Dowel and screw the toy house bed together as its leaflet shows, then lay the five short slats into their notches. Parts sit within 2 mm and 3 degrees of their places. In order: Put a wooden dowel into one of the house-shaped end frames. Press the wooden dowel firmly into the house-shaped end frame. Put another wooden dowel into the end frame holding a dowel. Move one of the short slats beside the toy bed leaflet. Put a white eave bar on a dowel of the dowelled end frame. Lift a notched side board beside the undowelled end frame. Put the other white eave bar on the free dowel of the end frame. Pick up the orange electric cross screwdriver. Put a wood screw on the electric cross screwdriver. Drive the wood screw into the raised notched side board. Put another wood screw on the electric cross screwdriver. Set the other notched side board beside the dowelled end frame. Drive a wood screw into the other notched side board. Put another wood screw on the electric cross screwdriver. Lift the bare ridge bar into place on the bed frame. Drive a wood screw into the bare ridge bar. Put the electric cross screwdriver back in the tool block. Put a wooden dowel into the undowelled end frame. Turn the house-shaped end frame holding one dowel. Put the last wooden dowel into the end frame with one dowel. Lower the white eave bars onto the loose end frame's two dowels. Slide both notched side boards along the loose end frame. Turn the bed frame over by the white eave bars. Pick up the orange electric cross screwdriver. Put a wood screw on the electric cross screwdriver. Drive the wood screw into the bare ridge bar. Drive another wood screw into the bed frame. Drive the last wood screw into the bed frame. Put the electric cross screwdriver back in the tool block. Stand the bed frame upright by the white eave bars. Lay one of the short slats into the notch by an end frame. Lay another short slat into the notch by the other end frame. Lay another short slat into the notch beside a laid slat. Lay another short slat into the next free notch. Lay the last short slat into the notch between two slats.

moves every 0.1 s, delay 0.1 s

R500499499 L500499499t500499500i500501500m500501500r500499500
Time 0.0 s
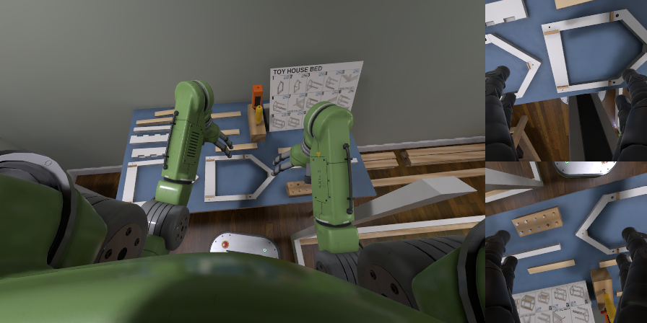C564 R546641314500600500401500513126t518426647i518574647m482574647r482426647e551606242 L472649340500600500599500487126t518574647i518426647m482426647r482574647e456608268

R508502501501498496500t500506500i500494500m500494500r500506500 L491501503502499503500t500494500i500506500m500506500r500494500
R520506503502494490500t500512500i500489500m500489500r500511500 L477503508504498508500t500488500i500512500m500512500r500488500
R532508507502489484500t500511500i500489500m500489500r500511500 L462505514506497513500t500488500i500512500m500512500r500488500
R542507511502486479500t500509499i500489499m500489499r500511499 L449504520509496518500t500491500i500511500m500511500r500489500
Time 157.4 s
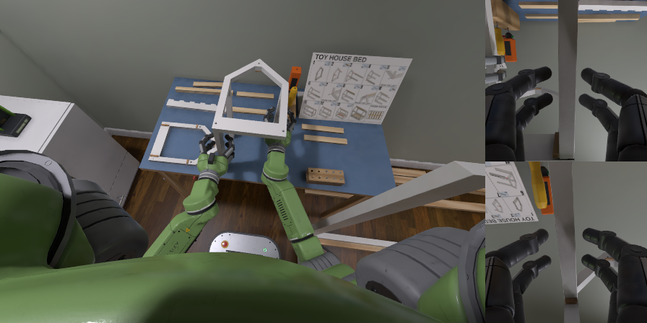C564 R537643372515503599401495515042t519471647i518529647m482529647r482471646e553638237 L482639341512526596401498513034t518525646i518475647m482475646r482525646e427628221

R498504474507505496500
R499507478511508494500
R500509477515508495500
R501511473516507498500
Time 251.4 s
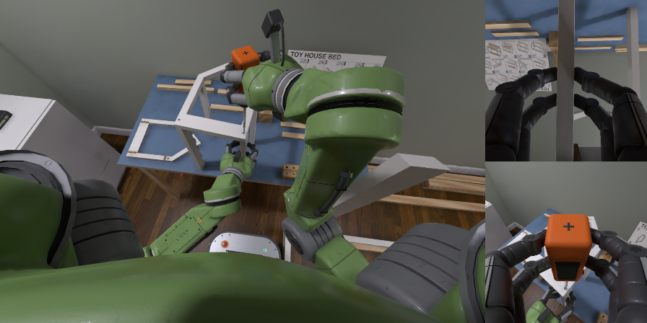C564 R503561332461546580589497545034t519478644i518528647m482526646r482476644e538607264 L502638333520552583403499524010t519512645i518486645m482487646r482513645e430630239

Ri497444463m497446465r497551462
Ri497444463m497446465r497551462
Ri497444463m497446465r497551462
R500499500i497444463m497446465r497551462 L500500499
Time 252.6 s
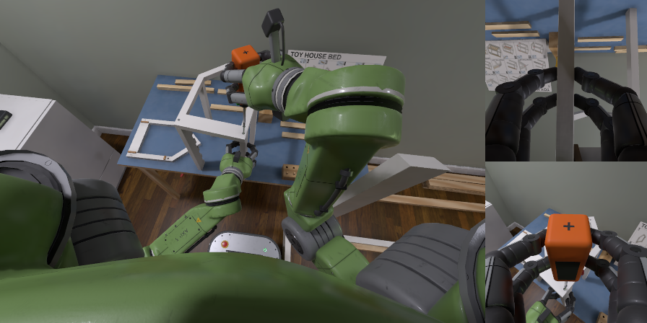C564 R503561332461546580589497545035t519478644i518528647m482526646r482476644e538607264 L502638332520552583403500524011t519512645i518486646m482487646r482513645e430630238

Ri497444463m497446466r497551463
Ri497444463m497446466r497551463
Ri497444463m497446466r497551463
Ri497444463m497446466r497551463
Ri497444463m497446466r497551463
Ri497444463m497446466r497551463
R501499499i497444463m497446466r497551463
Ri497444463m497446466r497551463
Ri497444463m497446466r497551463
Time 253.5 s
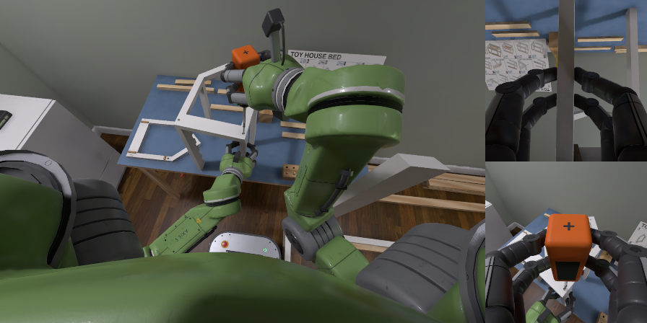C564 R503561333461546580589497545035t519478644i518528647m482526646r482476644e538607264 L502638332520552583403500524011t519512645i518486646m482487646r482513645e430630239

Ri497444463m497446466r497551463
Ri497444463m497446466r497551463
Ri497444463m497446466r497551463
R501500500i497444463m497446466r497551463
Ri497444463m497446466r497551463
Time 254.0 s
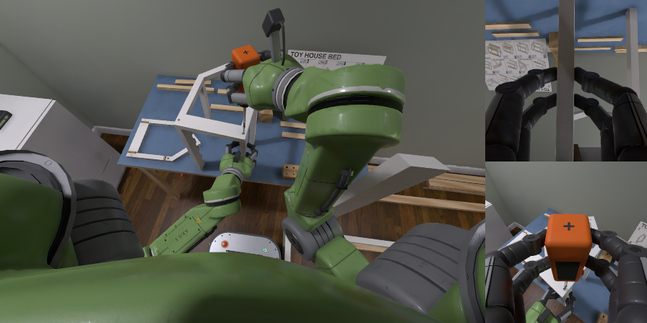C564 R503562333461546580589497545035t519478644i518528647m482526646r482476644e538607264 L502638332520552583403500524011t519512645i518486646m482487646r482513645e430630239

R501500501i497444463m497446466r497551463
R501500501501500499500i497444463m497446466r497551463
Ri497444463m497446466r497551463
Ri497444463m497446466r497551463
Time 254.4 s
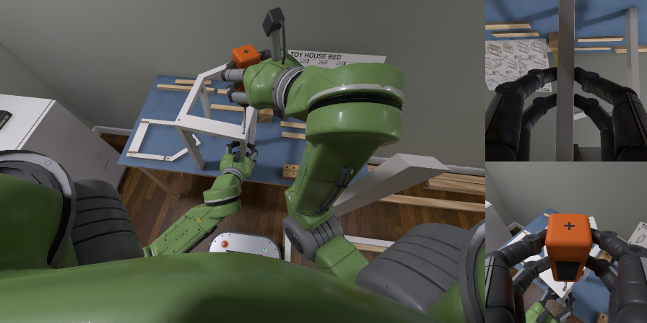C564 R503562333461546580589497545035t519478644i518528647m482526646r482476643e538607264 L502638332520552583403500524011t519512645i518486646m482487646r482513645e430630239

Ri497444463m497446466r497551463
Ri497444463m497446466r497551463
R500500498i497444463m497446466r497551463
R499500497i497444463m497446466r497551463
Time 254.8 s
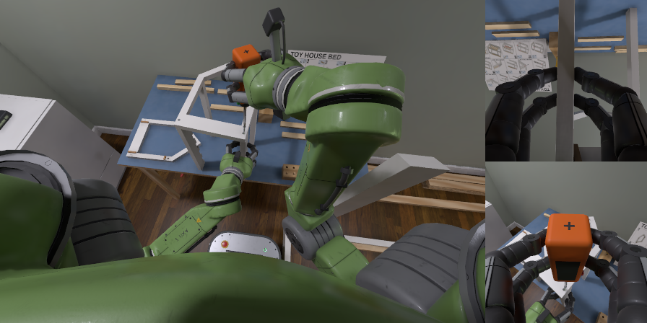C564 R503562333461546580589497545035t519478644i518528647m482526646r482476643e538607264 L502638332520552583403500524011t519512645i518486646m482487646r482513645e430630239

R499499496i497444463m497446466r497551463
R499498496i497444463m497446466r497551463
R499497496i497444463m497446466r497551463
R500494497i497444463m497446466r497551463
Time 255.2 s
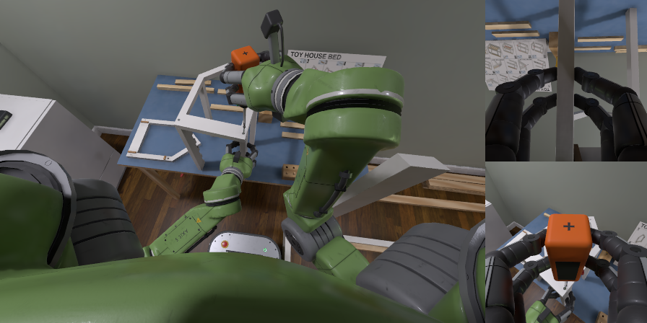C564 R502561332461546580589496545035t519478644i518528647m482527646r482476644e538607264 L502638332520552583403500524011t519512645i518486646m482487646r482513645e430630239

R500491498i497444463m497446466r497551463
R500490499500500500500i497444463m497446466r497551463
R500489499i497444463m497446466r497551463e497492506
R501488499i497444463m497446466r497551463e497492507
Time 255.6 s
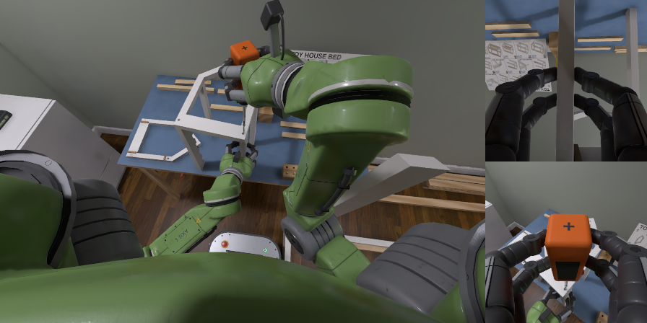C564 R502558332461546580589496545035t519478644i518528647m482527646r482476644e537604264 L502638332520552583403500524011t519512645i518486646m482487646r482513645e430630239

R501490498i497444463m497446466r497551463
R500494498i497444463m497446466r497551463
Ri497444463m497446466r497551463
Ri497444463m497446466r497551463
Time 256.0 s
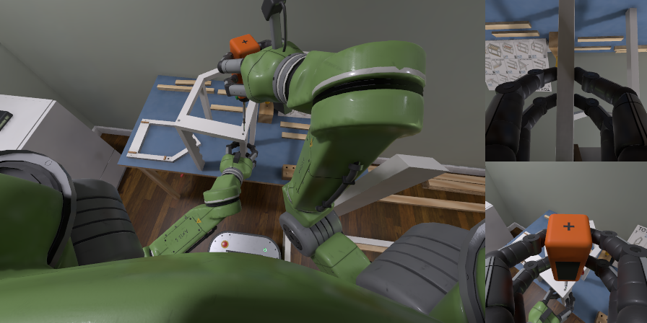C564 R502556332461546580589496545035t519478644i518528647m482527646r482476644e536602266 L502638332520552583403500524011t519512645i518486646m482487646r482513645e430630238

Ri497444463m497446466r497551463
R497498498i497444463m497446466r497551463
R488495497i497444463m497446466r497551463
R477494496i497444463m497446466r497551463
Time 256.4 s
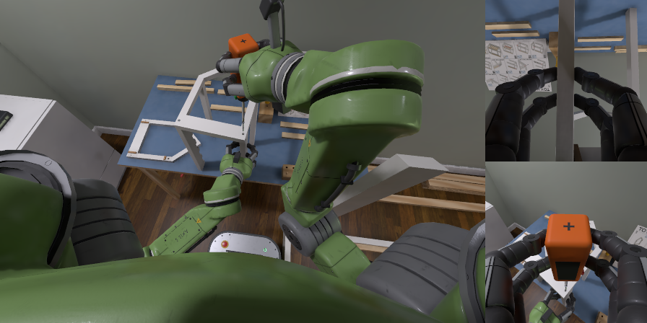C564 R500555331461546580589496545035t519478644i518528647m482527646r482476644e534601266 L502638332520552583403500524011t519513645i518486646m482487646r482513645e430630238

R468497495i497444463m497446466r497551463
R463501494i497444463m497446466r497551463
R462504494i497444463m497446466r497551463e476504497
R470511495i497444463m497446466r497551463e482511497 Le501502500
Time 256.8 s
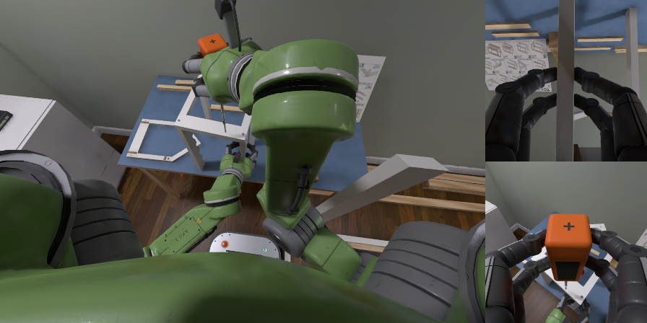C564 R485555330462546580589496545035t519478644i518528647m482527646r482476644e525600266 L502638332520552583403500524011t519512645i518486646m482487646r482513645e430630239

R485524497i497444463m497446466r497551463
R497532498i497444463m497446466r497551463
R502533498i497444463m497446466r497551463
R503527500i497444463m497446466r497551463
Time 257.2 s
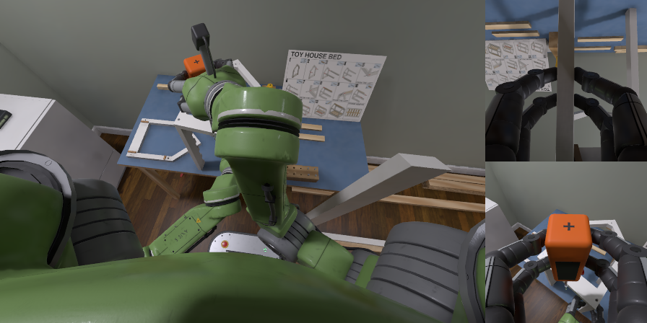C564 R481567329461546580589496545035t519478644i518528647m482527646r482476644e527610262 L502638332520552583403500524011t519512645i518486646m482487646r482513645e430630238

R502521503i497444463m497446466r497551463
R502514505i497444463m497446466r497551463
R502506506i497444463m497446466r497551463
R502500505i497444463m497446466r497551463
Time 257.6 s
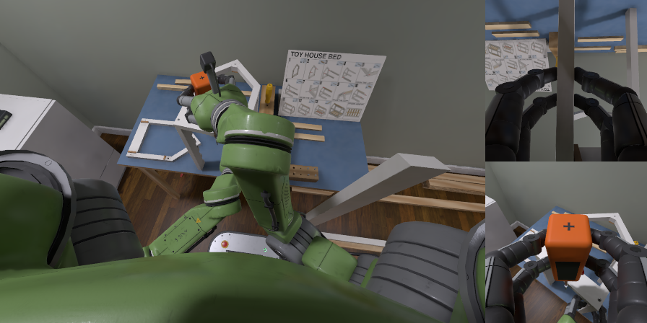C564 R481574331461546580589497545035t519478644i518528647m482526646r482476643e530615260 L502638332520552583403500524011t519512645i518486646m482487646r482513645e430630239

R502499503i497444463m497446466r497551463
Ri497444463m497446466r497551463
Ri497444463m497446466r497551463
Ri497444462m497446465r497551463
R501499500i497444462m497446465r497551463
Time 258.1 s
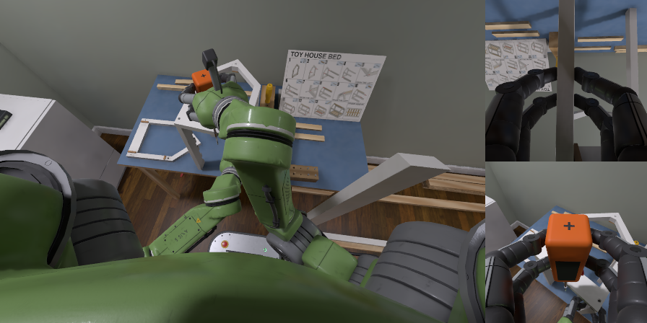C564 R482574332461546580589497545035t519478644i518528647m482526646r482476643e530614261 L502638332520552583403500524011t519512645i518486646m482487646r482513645e430630239

R501499501i497444462m497446465r497551463
Ri497444463m497446466r497551463
R501499501i497444462m497446465r497551463
Ri497444462m497446465r497551463
Ri497444462m497446465r497551463
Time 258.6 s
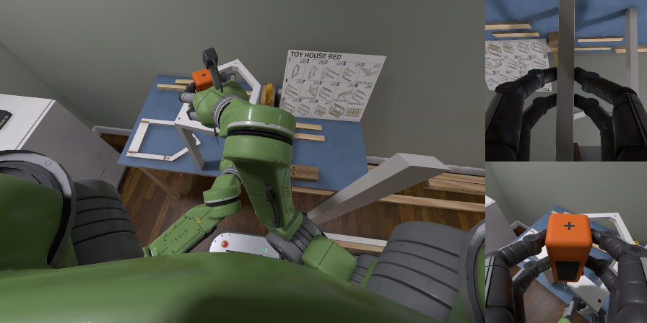C564 R482574333461547579589497545035t519478644i518528647m482526646r482476643e530614261 L502638332520552583403500524011t519512645i518486646m482487646r482513645e430630239

Ri497444462m497446465r497551463
Ri497444462m497446465r497551463 L500500500
Ri497444462m497446465r497551463 L500499500
Ri497444462m497446465r497551463 L500498499500501500500
